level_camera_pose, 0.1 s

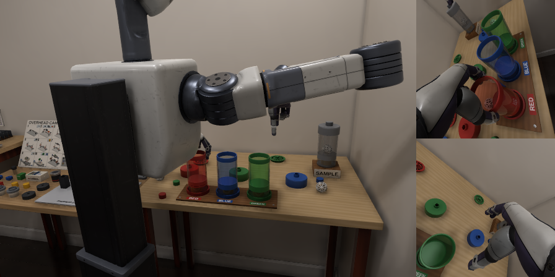R 235 297 1040, 1 100 4, 23 -4 97, 96, tips 15 -12 123, 24 106 124, 7 107 125, -10 41 66, -22 40 60. L -70 412 1069, 0 100 1, -98 0 -22, 72, tips 14 -4 124, 24 -91 126, 6 -91 125, -10 -40 59, -21 -40 53. Base. Camera 1391, -1 30 95, 100 5 0
R559574510501600504523496597096t500500500i500500500m500500500r500500500l500500500 L483603517500600501402500478072t500500500i500500500m500500500r500500500l500500500 B500500500

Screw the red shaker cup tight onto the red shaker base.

Ri501501500 L483605517500600500402500520057t503466496i499517500m500517498r500499498l500499498
